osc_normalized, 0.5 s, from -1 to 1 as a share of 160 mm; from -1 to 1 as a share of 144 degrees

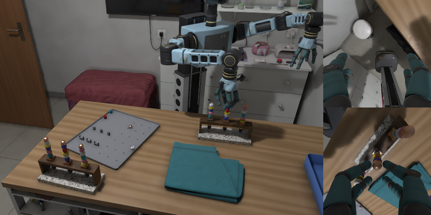R 532 -321 1042, 0 0 -100, 100 -7 0, 21, tips 18 -18 131, 19 18 131, -19 18 131, -19 -18 131. L 562 185 1139, 0 0 -100, 0 -100 0, 112, tips 19 66 131, 19 -66 131, -19 -66 131, -19 66 131. Base. Camera 1245 -1132 1657, -72 47 -52, 55 84 0

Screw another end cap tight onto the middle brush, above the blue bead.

[0.000, 0.000, 0.000, 0.000, 0.000, 0.005, 0.67, 0.003, 0.014, 0.000, 0.000, -0.011, 0.003, 0.000, -0.009, -0.001, 0.000, 0.015, 0.000, 0.000, 0.000, 0.000, 0.000, 0.000, 0.000, -1.00, 0.000, 0.000, 0.000, 0.000, 0.000, 0.000, 0.000, 0.000, 0.000, 0.000, 0.000, 0.000, 0.000, 0.000, 0.000]
